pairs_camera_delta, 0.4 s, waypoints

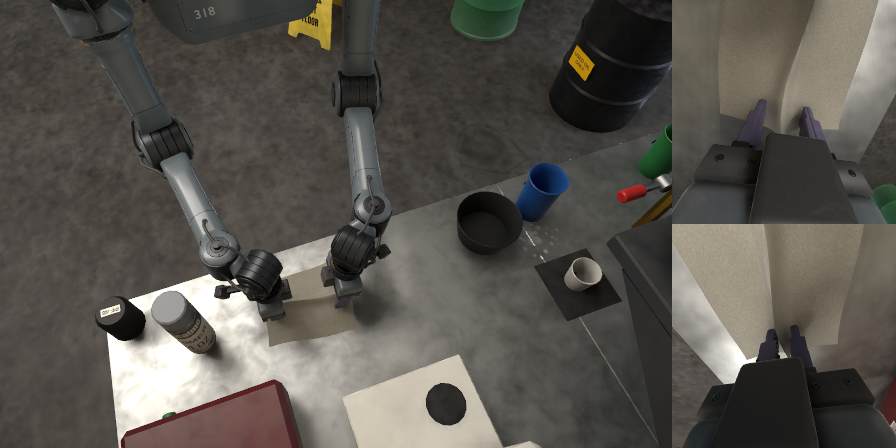R -136 191 1046, 3 49 87, 27 83 -48, 20. L 3 153 1061, -14 53 84, -27 -83 48, 48. Base. Camera 1016, -3 -49 -87

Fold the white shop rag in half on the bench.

R: position x=+0 y=+2 z=+2 rotation rx=+0.3 ry=+0.3 rz=-0.2 grip=-14 | L: position x=+1 y=+2 z=+3 rotation rx=+0.4 ry=-0.3 rz=+0.1 grip=-7 | base forward=+0 left=+0 turn_left=+0.0
